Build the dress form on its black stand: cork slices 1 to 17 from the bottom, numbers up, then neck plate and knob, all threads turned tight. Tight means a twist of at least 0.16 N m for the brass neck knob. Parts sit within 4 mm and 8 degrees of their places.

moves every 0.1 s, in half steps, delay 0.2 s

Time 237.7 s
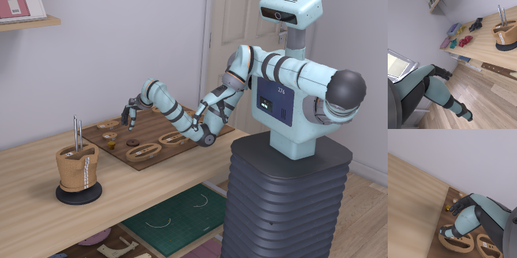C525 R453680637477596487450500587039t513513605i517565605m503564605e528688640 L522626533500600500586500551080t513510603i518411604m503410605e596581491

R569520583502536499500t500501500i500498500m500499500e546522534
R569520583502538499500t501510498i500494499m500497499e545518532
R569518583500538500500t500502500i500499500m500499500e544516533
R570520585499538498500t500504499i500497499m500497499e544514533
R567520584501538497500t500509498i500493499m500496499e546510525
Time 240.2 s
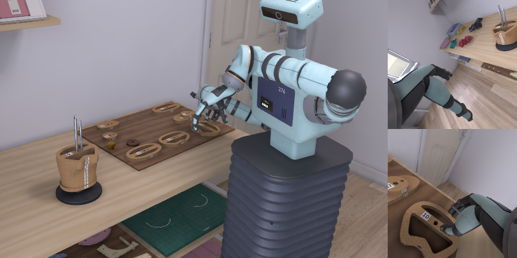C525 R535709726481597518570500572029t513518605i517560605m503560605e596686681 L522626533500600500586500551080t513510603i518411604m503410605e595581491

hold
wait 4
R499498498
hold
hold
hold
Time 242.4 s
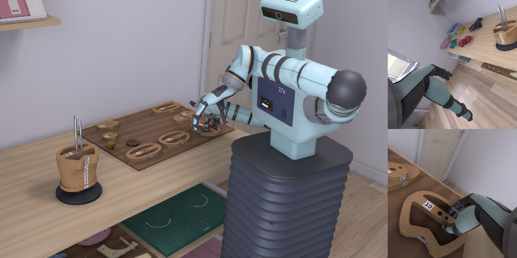C525 R536718724482597519571499570022t513523604i517557605m504558605e598684681 L523626533500600500586500551080t513510603i518411604m503410605e595581491

Rt501517494
Rt501517494i500489496m500496499
Ri499489497
hold
R501502502
hold
R501498502
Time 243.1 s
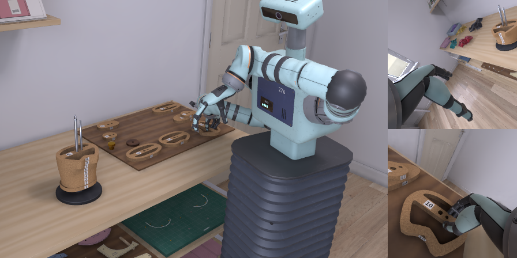C525 R535718723482597519571500570017t513526603i518555604m504555604e598684681 L523626533500600500586500551080t513510603i518411604m503410605e595581491

R501476502
R500450500
R495436496500498500500t501514496i500490497e471522473
R487434489500496500500t501514495m500493497e457526471
R460444474502488499500
R435454458502482499500t501515495i500490497m500491497e411540451
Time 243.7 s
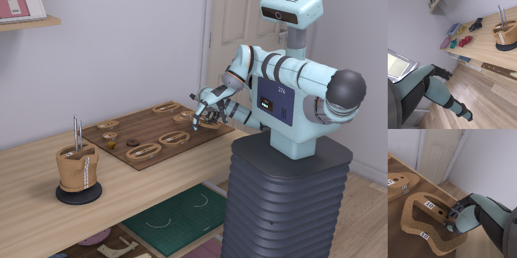C525 R534708723482597518570500571015t513528603i517553604m504557605e595688677 L522626533500600500586500551080t513510603i518411604m503410605e595581491

R422460450500478500500e398538440
R418460447500476500500e399526442
R418460447500476500500t502515494m500493498e406514450
R421460448501476502500t502512496i500491497m500494498e412506457
R424460446501474502500t502510497i500492498m500495499e420500460
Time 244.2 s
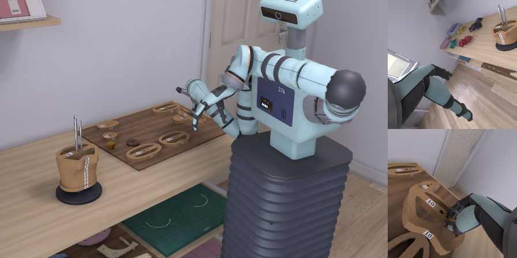C525 R515696710479597514556500583013t512529603i517553605m504555605e571697663 L522626533500600500586500551080t513510603i518411604m503410605e595581491

R425458443500474500500t502509498i500493498e423496460
R428456440500472500500e428490462
R433454437501472502500e436486460
R437454432501472502500t501511497i500492497m500494498e440484458
R441452430500470500500t501512496i500491497e444480458
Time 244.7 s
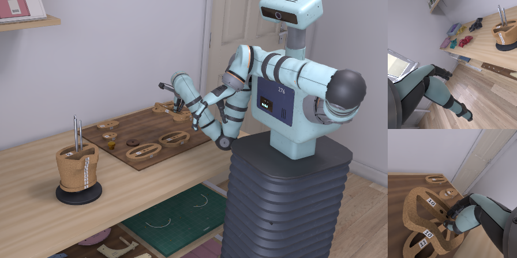C525 R494685694476597509533499594013t513529603i517553605m504555605e548696652 L522626533500600500586500551080t513510603i518411604m503410605e595581491

R444450428500468500500e448476456
R448450426498468501500t501511497e452472456
R449450425498468501500t502512496e456472454
R452448426501468502500t502511497e459468454
R453448423501468502500t502512496
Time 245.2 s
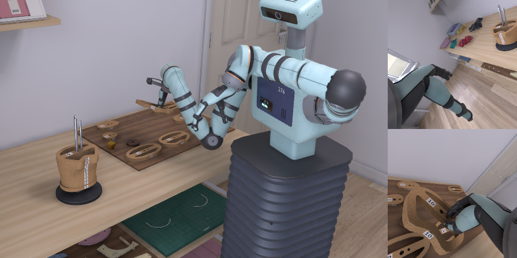C525 R478672674475597502505499600013t513529604i518553605m504555605e533690640 L522626533500600500586500551080t513510603i518411604m503410605e595581491

R453448423498468501500t502514495i500490497m500493497
R454448425498468501500t502512496i500491498
R454448425498468501500t502514495i500490497
R453448423498466501500t502516494i499489496m499492497
R453448423500466500500i499488496
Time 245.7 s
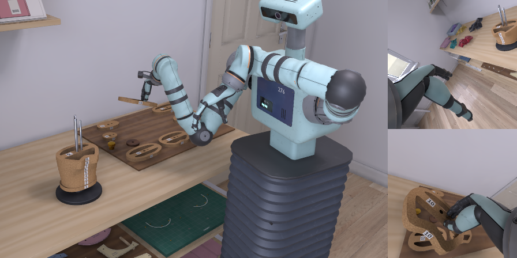C525 R464659652475597495475499597013t513529604i518553605m504555605e522680627 L522626533500600500586500551080t513510603i518411604m503410605e596581491

R454450425501468502500t502517494m500492497
R453450423499468503500e467458482
R451452424498470501500
R448454423498472501500
R446460423498474501500
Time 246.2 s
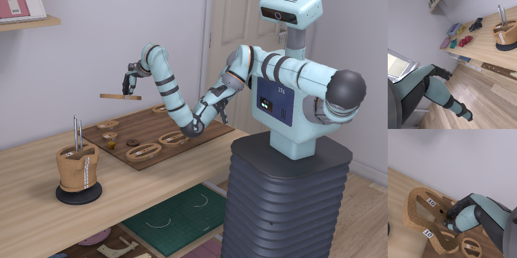C525 R451645630478597488447498584012t513529604i517553606m504555606e513667618 L523626533500600500586500551080t513510603i518411604m503410605e596581491

R443466422498478501500
R438472422497482502500
R437478423497486504500e461454512
R435486424499488503500
R434492427498492501500
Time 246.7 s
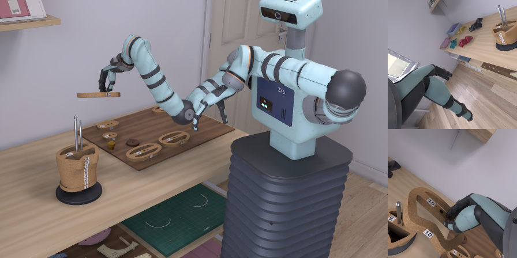C525 R435636608481597484430499571012t513530604i517553606m504555606e504653614 L523626533500600500586500551080t513510603i518411604m503410605e596581491

R446494441497496502500
R460496456497496502500
R477498476
hold
Rt501512496i500489496
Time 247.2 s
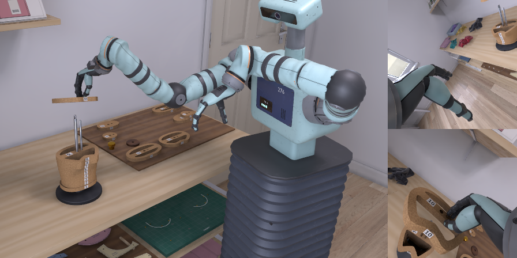C525 R420634591482597483426498567012t513530604i517553606m504555606e496638616 L522626533500600500586500551080t513510603i518411604m503410605e596581491

R502498503t501509497i500491497m500493497
R502498503498500501500
Rt501510496i500492497
hold
hold
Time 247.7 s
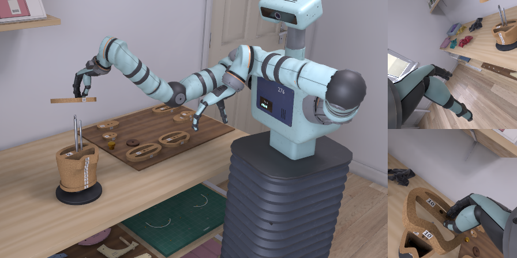C525 R420635591482597482426499567013t513529604i517553605m504555605e495638616 L523626533500600500586500551080t513510603i518411604m503410605e596581491

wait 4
R504496503
hold
hold
R498498529503500501500
R494500558505500502500
R489502584508500502500e484526545
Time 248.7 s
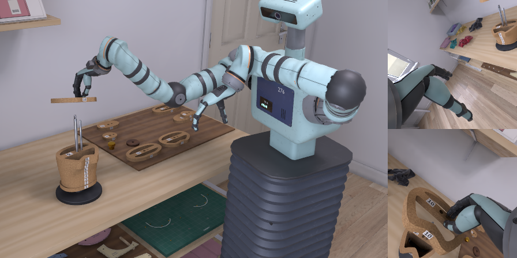C525 R420635591482597482426499567013t513528603i518553605m504555605e495638616 L522626533500600500586500551080t513510603i518411604m503410605e596581491

R487506596510502501500t502513496i499491497e481530556
R486514599511502503500t502515495i499490496m500493497e483534560
R487526596511502503500t502517494i500489496m500492497e489538563
R489544586513502502500i500489496
R489562575513502502500
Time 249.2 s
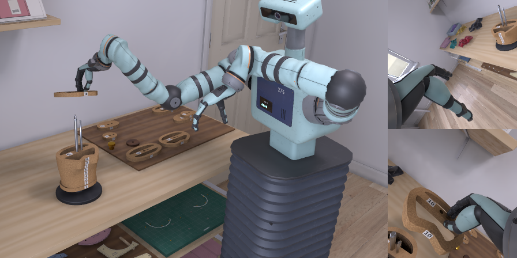C525 R416637613480597489426492567012t513529603i517552605m504555605e492646628 L523626533500600500586500551080t513510603i518411604m503410605e596581491

R488576561513502502500t501508497i500495499m500497500
R489584550511502503500t499491504i500505503m500503503
R492588543511502503500t499494504i500501502m500500503e518544561
R493590541511500503500t499497503i500499501m500498502e518538561
R495568532508500502500t500502501i500496500m500496500
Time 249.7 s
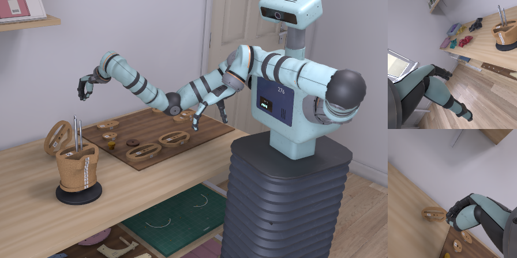C525 R412655632477597500428483567000t513538601i518547604m504547604e494659646 L522626533500600500586500551080t513510603i518411604m503410605e596581491

R499528514t500504500i500495500m500494500
Ri500495500
R503496498t501507498i500496498m500498499
Rt502516494i499490496m500495497
R503496501t501512496i499493497m500497498
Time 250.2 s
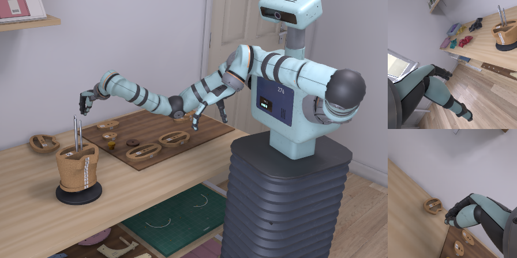C525 R411670639476597506428478566000t512535605i518545606m504543606e497665655 L522626533500600500586500551080t513510603i518411604m503410605e596581491

R504498503t501504499i500497499m500499500
R512502521501494497500t501496501i500504501m500506502
R523506545502488495500t500478502i501517502m500521502
R533512568503482494500t500465501i501532501m500536501
R541518587504478491500t501467500i500532499m500528500
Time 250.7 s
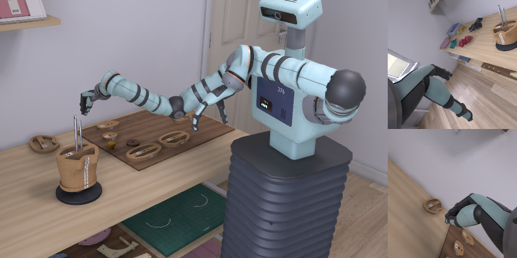C525 R412671640477597506427478565000t512537605i518545606m503544606e498667656 L522626533500600500586500551080t513510603i518411604m503410605e596581491

R544520592505476488500t501478498m500516498e540524588
R544518592506476490500t500489498m500508498e543516593
R546518591506476490500e548510590
R546520591506476490500
R546520591509476491500
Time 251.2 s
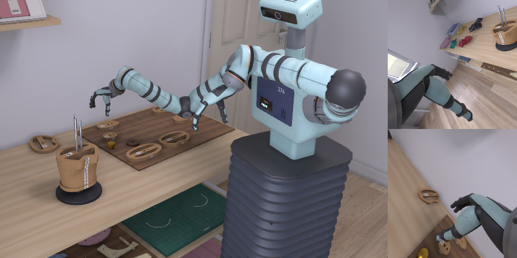C525 R422676663483598506414482548067t513500605i518580606m503578606e508674678 L522626533500600500586500551080t513510603i518411604m503410605e596581491

R545518589509476491500
R543518590509476491500
R544518592509474491500
R546520591510474492500
R545520589510476492500
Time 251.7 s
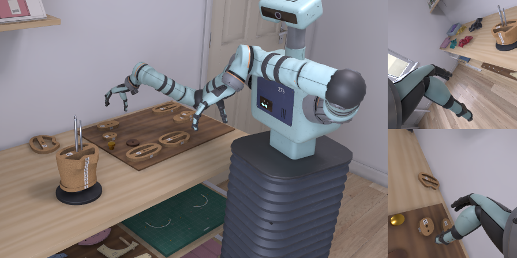C525 R434682688490599510404488525071t512498604i518581606m503581605e524673701 L522626533500600500586500551080t513510603i518411604m503410605e596581491

R545518589510476492500
R547518588510474494500
R548520590510474494500
R546520591510474494500
R545520589511474496500
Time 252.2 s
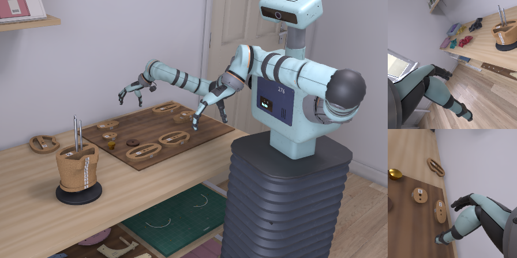C525 R447689713494598517400494500071t512498604i518581606m503581605e542668716 L522626533500600500586500551080t513510603i518411604m503410605e595581491

R546518587512476498500e539488517
R540516576510478497500e529492511
R531512560508482498500
R519506535506490499500
hold
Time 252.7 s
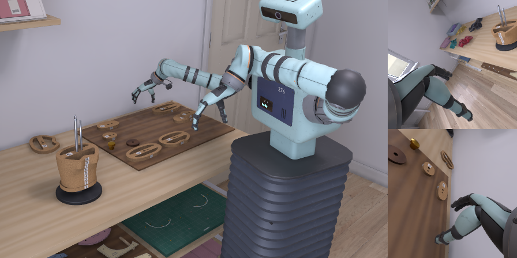C525 R458695738493597524403499476071t512498604i518581606m503581605e554664723 L522626534500600500586500551080t513510603i518411604m503410605e595581491

hold
hold
hold
hold
R503496496
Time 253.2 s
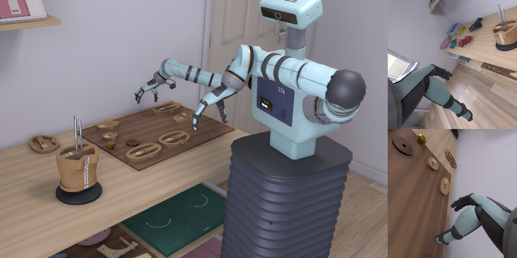C525 R460696742492596526404500472071t512498604i518581606m503581605e556663723 L522626533500600500586500551080t513510603i518411604m503410605e595581491

hold
hold
hold
B506501503
B518503508
B533506514
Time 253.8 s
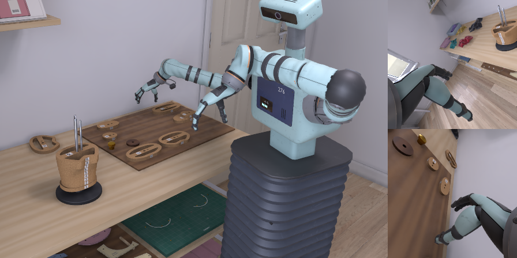C525 R460696742492596526404500472071t512498604i518581606m503581605e556663723 L522626533500600500586500551080t513510603i518411604m503410605e595581491

B545509520
R489496488 B553511523
B556512524
B554511524
B547509521
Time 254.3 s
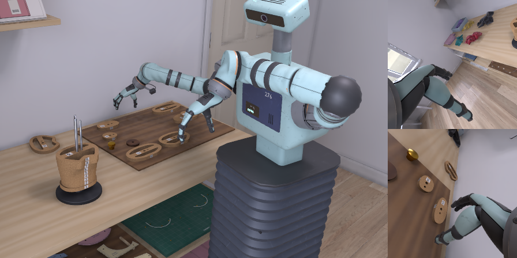C525 R435696716490596526406500465071t512498604i518581606m503581605e535663707 L511626513500600500583500556080t513510603i518411604m503410605e588582478

B536507517
B523505511
B511502505
B510499504
B521498509
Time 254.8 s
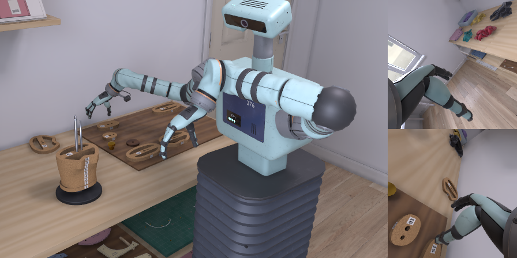C525 R414696692489596525409500459071t512498604i518581606m503581605e512663687 L502626493500600500579500561080t513510603i518411604m503410605e581581462

B535497515
B547496520
B555496524
B557497525
B554497524
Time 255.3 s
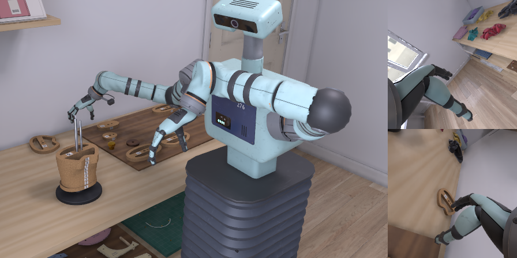C525 R394696675487596524411500455071t512498604i518581606m503581605e494663676 L493626481500600500576500565080t513510603i518411604m503410605e574581454

B547497521
B537497516
B523498510
hold
hold
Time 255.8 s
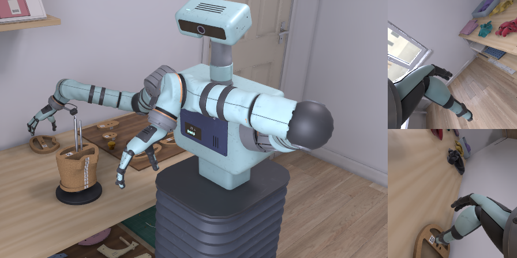C525 R367696645486596524415500448071t512498604i518581606m503581605e466663654 L480626460500600500570500571080t513510603i518411604m503410605e563581439

hold
hold
hold
hold
hold
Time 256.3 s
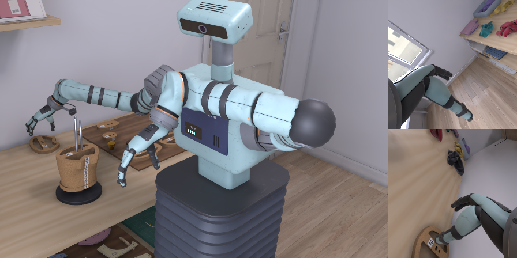C525 R367695645485596523415500448071t512498604i518581606m503581605e463663652 L481626460500600500570500571080t513510603i518411604m503410605e562581438

hold
hold
hold
R491512521
R477530540
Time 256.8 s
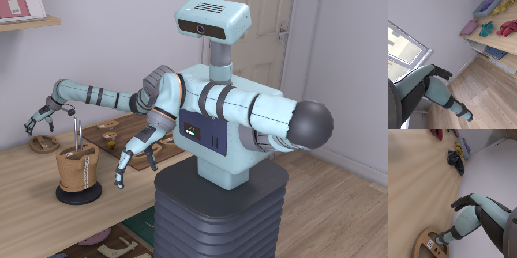C525 R366696645485596523415500448071t512498604i518581606m503581605e463663652 L480626460500600500570500571080t513510603i518411604m503410605e562581438

R470540553
R469542559
R475534550
R482526538
R485522531
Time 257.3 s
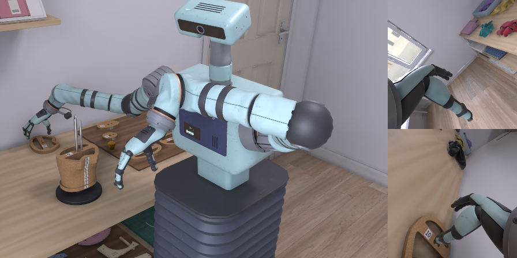C525 R359706657486596523415500447071t512498604i518581606m503581605e456663649 L480626460500600500570500571080t513510603i518411604m503410605e562581438

R488520527
R493512516
hold
R503496501
hold
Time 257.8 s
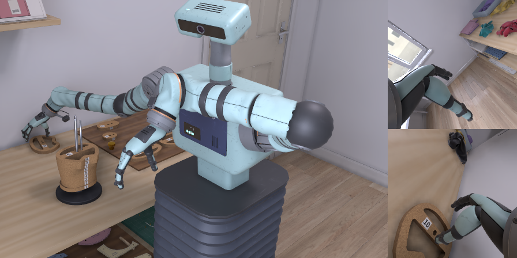C525 R355712663486596523415500447071t512498604i518581606m503581605e449662645 L480626460500600500570500571080t513510603i518411604m503410605e562581438

hold
hold
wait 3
R506516499
R511536499
R508534498501502502500
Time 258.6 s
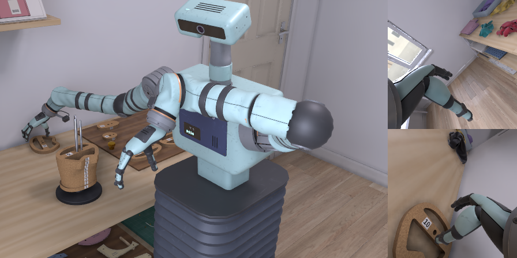C525 R355711663486596523415500448071t512498604i518581606m503581605e449662645 L480626460500600500570500571080t513510603i518411604m503410605e562581438

R504526500t500503500i500498500m500497500
R504520500t500504500i500496500m500496500
R502514499
R502508499t500506500i500498500
Rt500501500
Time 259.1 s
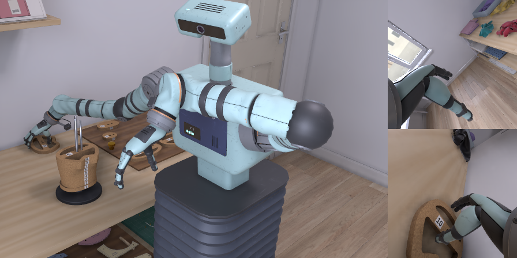C525 R357720663485596524414500448066t513500605i518579606m503579605e449666642 L480626460500600500570500571080t513510603i518411604m503410605e562581438

hold
Rt500502500i500499500m500497500
Rt500505500i500496500m500495500
Rm500495500
Rt500499500m500501500
Rt500499500i500496500m500501500
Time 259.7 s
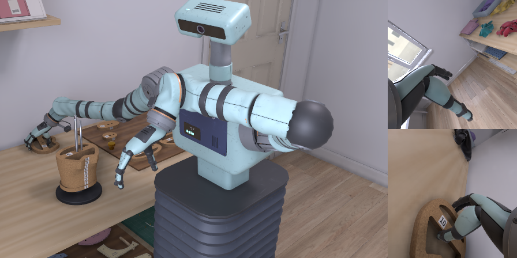C525 R356722663485596524414500448058t513504604i518575606m503575605e448666642 L480626460500600500570500571080t513510603i518411604m503410605e562581438

Rt500506500i500498500m500498500
Rt501515499i500494500m500495499
Rt501523498i500489500m500492499
Rt501522498i500488500
Rt501522497i500486499m500490499
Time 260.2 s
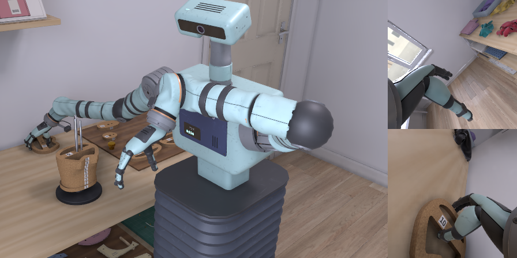C525 R356722663485596524414500448056t513506604i518574606m503575605e448666642 L480626460500600500570500571080t513510603i518411604m503410605e562581438

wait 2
R508474498
R511456496500504500500
R517464493500514500500
R519480489500524500500
R519490489500530500500e530518501
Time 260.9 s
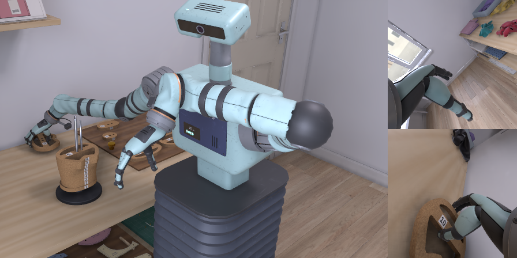C525 R357717663486596524414500449055t513506604i518573605m503574605e451665644 L480626460500600500570500571080t513510603i518411604m503410605e562581438

R519494489500532500500
R519496489500534500500
R520496491498536501500
R520496491499536503500
R520496491500534500500
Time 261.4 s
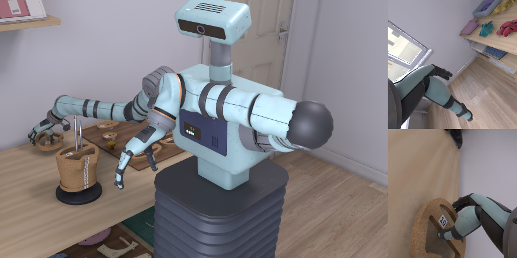C525 R363715660493596528403500475055t513506604i518573605m503574605e459670645 L480626460500600500570500571080t513510603i518411604m503410605e562581438

R519496489500534500500
R519498489500536500500
R519496489500536500500
R520496491500534500500
R520496491500534500500
